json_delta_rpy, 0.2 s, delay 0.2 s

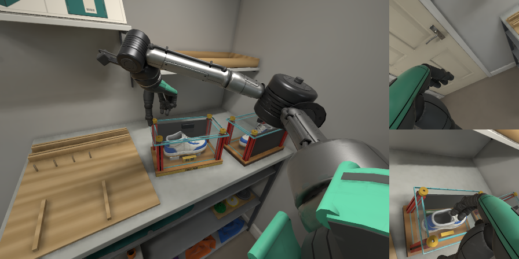R 535 -293 254, 1 0 -100, 48 -88 0, 70, tips 15 5 124, 24 89 125, 6 89 125, -10 40 66, -22 39 59. L 443 427 422, 0 1 -100, -100 0 0, 96, tips 15 12 123, 21 -106 124, 4 -106 125, -13 -107 122, -28 -104 102. Base. Head -42 26. Camera 127 -61 494, 61 -60 -52, -66 -75 9

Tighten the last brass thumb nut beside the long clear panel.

{"done": true}
